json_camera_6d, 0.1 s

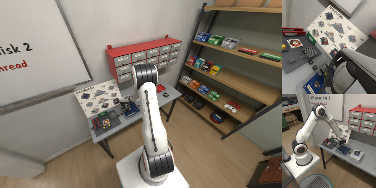R -166 153 1017, -2 71 71, -80 -44 42, 14, tips 25 41 155, 25 89 157, 9 64 89, -15 61 80, -31 60 72. Base. Camera 881, 0 -72 -70
{"arm": {"position": [-0.166, 0.153, 1.017], "rotation": [-0.605, 0.554, -0.572, -0.796, -0.439, 0.416], "gripper": 0.014, "thumb": [0.025, 0.041, 0.155], "index": [0.025, 0.089, 0.157], "middle": [0.009, 0.064, 0.089], "ring": [-0.015, 0.061, 0.080], "little": [-0.031, 0.060, 0.072]}, "base": [0.000, 0.000, 0.000]}

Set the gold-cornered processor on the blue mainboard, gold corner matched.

{"arm": {"position": [-0.157, 0.143, 1.029], "rotation": [-0.721, 0.489, -0.491, -0.693, -0.520, 0.499], "gripper": 0.000, "thumb": [0.025, 0.048, 0.153], "index": [0.026, 0.083, 0.154], "middle": [0.009, 0.064, 0.089], "ring": [-0.015, 0.061, 0.079], "little": [-0.030, 0.059, 0.073]}, "base": [0.000, 0.000, 0.000]}
